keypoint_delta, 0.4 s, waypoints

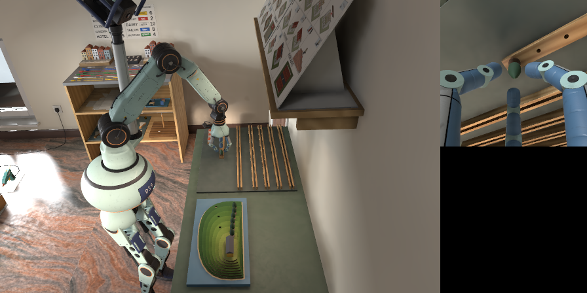R -52 1003 1419, 0 100 0, 88 0 47, 32, tips 0 -24 146, 21 12 146, -21 12 147. Base. Camera 1909, -3 57 82, 100 6 0

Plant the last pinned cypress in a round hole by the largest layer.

R499531499497500501505499505t500500500i499500499m500500500
